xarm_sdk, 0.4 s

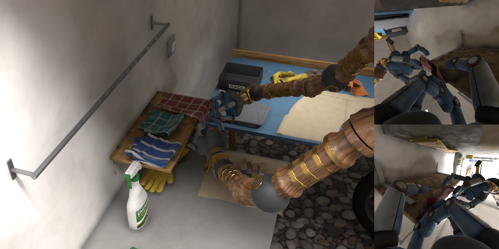R 726 -357 1070, 55 84 0, -64 42 64, 58, tips 0 -41 176, -26 0 109, 0 37 179, 16 0 140. L 721 -263 1081, 54 -84 0, 73 47 -50, 52, tips 0 42 175, -27 0 110, 0 -30 179, 15 0 140. Base. Camera 279 1205 2206, 27 -76 -59, -95 -32 -1
right.set_servo_cartesian([725.7, -357.2, 1070.3, 89.8, 50.0, 146.7])
right.set_gripper_position(250)
right.move_thumb(0.0, -40.5, 176.4)
right.move_index(-26.4, 0.0, 109.4)
right.move_middle(0.1, 36.6, 179.2)
right.move_ring(16.5, 0.1, 140.5)
left.set_servo_cartesian([721.5, -263.0, 1081.2, -89.7, 59.8, -146.9])
left.set_gripper_position(226)
left.move_thumb(0.0, 41.8, 175.3)
left.move_index(-26.7, -0.1, 110.3)
left.move_middle(-0.3, -29.9, 178.9)
left.move_ring(15.2, 0.4, 139.8)
base.move(0.0, 0.0, 0.0)

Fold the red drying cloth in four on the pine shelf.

right.set_servo_cartesian([725.7, -357.2, 1070.4, 89.8, 50.0, 146.7])
right.set_gripper_position(165)
right.move_thumb(0.0, -29.5, 183.3)
right.move_index(-26.1, 0.0, 113.4)
right.move_middle(0.1, 26.2, 181.0)
right.move_ring(23.5, 0.1, 129.5)
left.set_servo_cartesian([721.5, -263.0, 1081.2, -89.8, 59.8, -147.0])
left.set_gripper_position(228)
left.move_thumb(0.0, 41.5, 175.1)
left.move_index(-26.2, -0.2, 114.3)
left.move_middle(-0.3, -30.0, 178.9)
left.move_ring(21.2, 0.3, 129.4)
